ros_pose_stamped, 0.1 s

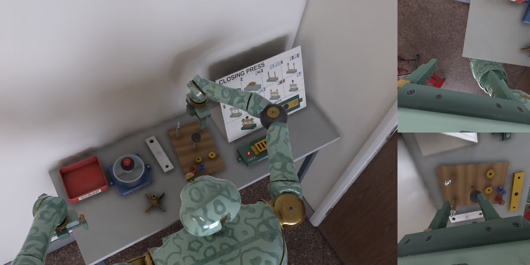R 605 -190 174, 0 0 -100, -99 -10 1, 60. L 335 399 231, 0 0 -100, 0 -100 0, 110. Base. Camera -220 235 1559, 47 -25 -85, -42 -91 3
right_pose: {position: {x: 0.6048, y: -0.1899, z: 0.1739}, orientation: {x: 0.742, y: -0.671, z: 0.000, w: 0.003}}
right_gripper: {position: 0.0597}
left_pose: {position: {x: 0.3349, y: 0.3993, z: 0.2312}, orientation: {x: -1.000, y: 0.000, z: -0.002, w: 0.002}}
left_gripper: {position: 0.1100}
base: {forward: 0.0000, left: 0.0000, turn_left: 0.000}

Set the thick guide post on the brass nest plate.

right_pose: {position: {x: 0.6362, y: -0.1475, z: 0.1716}, orientation: {x: 0.744, y: -0.668, z: 0.001, w: -0.003}}
left_pose: {position: {x: 0.3348, y: 0.3991, z: 0.2312}, orientation: {x: -1.000, y: 0.000, z: -0.002, w: 0.001}}
base: {forward: 0.0000, left: 0.0001, turn_left: 0.000}
